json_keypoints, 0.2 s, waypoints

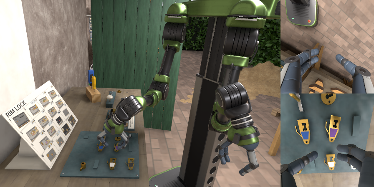R 591 50 44, 4 -2 -100, -88 47 -4, 42, tips 0 -30 129, 12 29 130, -12 29 131. L 325 469 182, 0 0 -100, -5 100 0, 43, tips 0 31 145, 12 -29 146, -12 -30 146. Base. Camera 859 735 616, -47 -80 -37, -87 48 6
{"right": {"points": [586.7, 52.1, 164.4, 619.1, 35.2, 45.9, 563.9, 64.3, 43.1], "thumb": [0.0, -30.3, 129.3], "index": [11.5, 29.4, 130.5], "middle": [-11.5, 29.1, 130.8]}, "left": {"points": [324.5, 469.1, 302.1, 323.0, 500.2, 182.1, 326.2, 437.3, 182.2], "thumb": [0.0, 30.8, 145.4], "index": [11.5, -29.2, 146.2], "middle": [-11.5, -29.5, 146.3]}, "base": [0.0, 0.0, 0.000]}

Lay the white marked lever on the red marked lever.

{"right": {"points": [610.3, 95.8, 159.4, 642.1, 80.3, 40.6, 586.6, 109.1, 38.4], "thumb": [0.0, -30.3, 129.2], "index": [11.5, 30.3, 130.4], "middle": [-11.5, 29.2, 130.7]}, "left": {"points": [324.5, 469.0, 302.2, 323.0, 500.2, 182.1, 326.2, 437.2, 182.3], "thumb": [0.0, 30.6, 145.5], "index": [11.5, -29.4, 146.2], "middle": [-11.5, -28.9, 146.2]}, "base": [-0.1, 0.1, 0.000]}
